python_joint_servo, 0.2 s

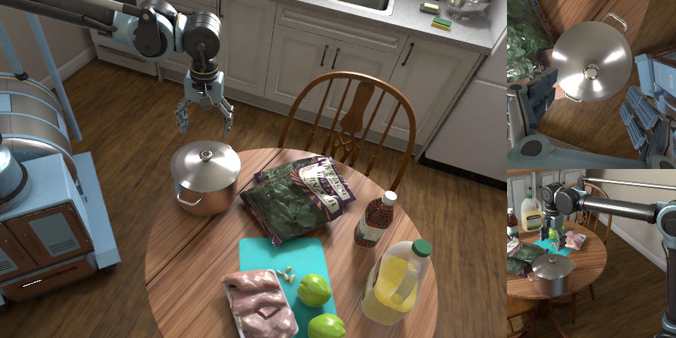R joints -63 15 101 -1 89 95, 562 592 268, 0 1 -100, -52 -85 -1, 100. Camera 1212 343 888, -57 36 -74, 45 89 9
arm.servo_j([-1.100, 0.261, 1.768, -0.012, 1.557, 1.652])
arm.gripper.move(0.100)

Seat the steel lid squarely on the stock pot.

arm.servo_j([-1.100, 0.255, 1.744, -0.012, 1.555, 1.652])
